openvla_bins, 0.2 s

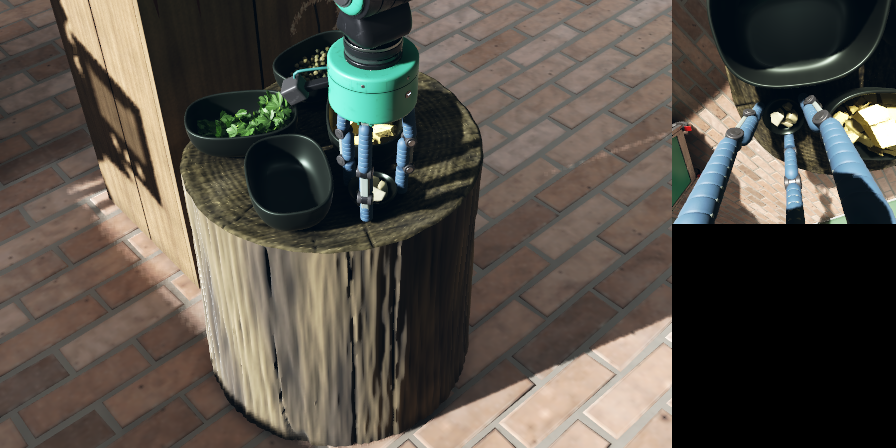R 46 -43 1037, 3 71 70, -73 -46 50, 60. Camera 718, -3 -71 -70

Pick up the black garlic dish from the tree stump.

128 128 128 128 128 128 101
